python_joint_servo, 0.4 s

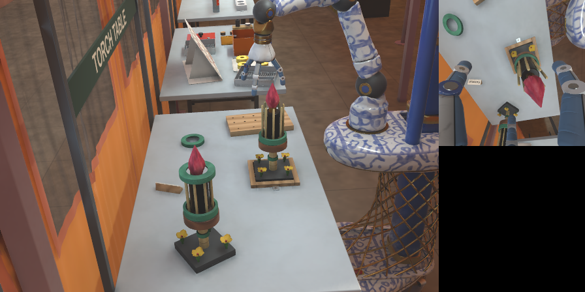R joints 39 18 66 88 -19 81 -103, 482 92 358, 7 -1 -100, -65 76 -5, 142, tips 0 -82 147, 71 41 146, -71 41 146. Torso joints 529. Base. Camera 618 1648 985, 1 -87 -49, -100 2 -6
arm.servo_j([0.686, 0.313, 1.159, 1.544, -0.325, 1.418, -1.790])
arm.gripper.move(0.142)
arm.move_thumb(0.000, -0.082, 0.147)
arm.move_index(0.071, 0.041, 0.146)
arm.move_middle(-0.071, 0.041, 0.146)
torso.move(0.529)
base.move(0.000, 0.000, 0.000)

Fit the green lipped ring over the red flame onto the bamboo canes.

arm.servo_j([0.665, 0.324, 1.059, 1.548, -0.338, 1.335, -1.551])
arm.move_thumb(0.000, -0.083, 0.146)
